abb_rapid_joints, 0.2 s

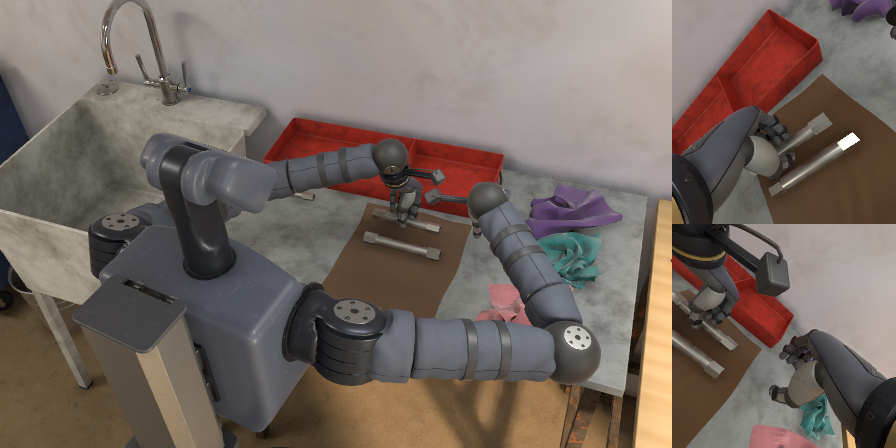R joints 70 63 -66 113 58 -60 38, 579 -250 132, 16 5 -99, 95 25 17, 45, tips 15 17 124, 21 77 126, 4 77 125, -13 77 121, -28 79 110. L joints 72 -1 -68 67 45 -92 61, 594 -77 53, -26 -1 -96, -96 -1 26, 17, tips 15 -32 123, 21 -64 125, 4 -64 125, -13 -64 122, -27 -63 110. Torso joints 608. Base. Camera -472 -558 1141, 62 39 -68, 48 -87 -6
T_ROB_R: MoveAbsJ [70.3,63.1,-66.1,112.6,57.5,-59.9,37.7], vmax, fine, tool0;
T_ROB_R: g_MoveTo 44.9;
T_ROB_R: Set_thumb [14.9,16.9,124.2];
T_ROB_R: Set_index [21.3,76.6,125.5];
T_ROB_R: Set_middle [4.2,77.1,125.4];
T_ROB_R: Set_ring [-12.7,76.9,121.5];
T_ROB_R: Set_little [-27.9,79.0,109.5];
T_ROB_L: MoveAbsJ [71.7,-1.3,-68.2,67.3,44.7,-91.7,60.8], vmax, fine, tool0;
T_ROB_L: g_MoveTo 17.0;
T_ROB_L: Set_thumb [15.2,-31.8,123.2];
T_ROB_L: Set_index [21.4,-63.6,124.8];
T_ROB_L: Set_middle [3.9,-64.2,124.6];
T_ROB_L: Set_ring [-12.7,-64.5,121.8];
T_ROB_L: Set_little [-27.1,-63.1,109.5];
Set_torso [608.2];
Set_base [0.0,0.0,0.0];

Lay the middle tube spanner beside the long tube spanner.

T_ROB_R: MoveAbsJ [70.2,63.2,-66.1,112.7,57.5,-59.9,37.8], vmax, fine, tool0;
T_ROB_R: g_MoveTo 45.0;
T_ROB_R: Set_thumb [14.9,16.7,124.2];
T_ROB_R: Set_index [21.2,76.5,124.8];
T_ROB_R: Set_middle [4.2,77.0,125.2];
T_ROB_R: Set_ring [-12.7,77.0,121.5];
T_ROB_R: Set_little [-27.8,78.8,109.5];
T_ROB_L: MoveAbsJ [72.4,-2.4,-69.8,65.4,45.4,-91.7,65.1], vmax, fine, tool0;
T_ROB_L: g_MoveTo 2.3;
T_ROB_L: Set_thumb [14.7,-48.9,117.2];
T_ROB_L: Set_index [20.8,-52.5,121.5];
T_ROB_L: Set_middle [4.1,-58.6,122.7];
T_ROB_L: Set_ring [-12.3,-61.0,120.7];
T_ROB_L: Set_little [-27.0,-63.1,109.5];
Set_base [0.2,0.0,0.0];
